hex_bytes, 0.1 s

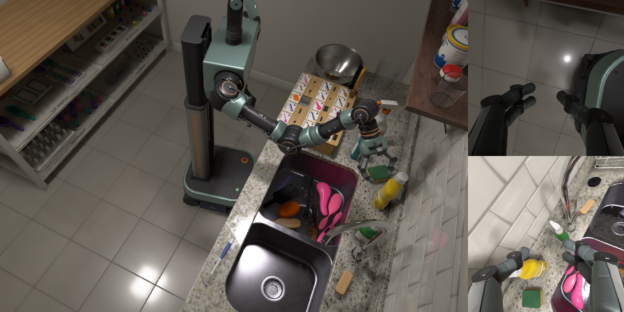R 544 974 574, 36 72 -59, -93 33 -17, 51, tips 0 -35 146, 12 33 147, -12 34 147. L 187 1807 1473, 10 99 11, -24 13 -96, 32, tips 0 25 145, 12 -24 147, -12 -23 146. Base. Camera 2193, 3 84 55, 100 -4 0

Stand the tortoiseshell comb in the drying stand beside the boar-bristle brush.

800800800800800800970800800800800800800800800800800800800800800800BE380080080080080080080080080085C8157A8
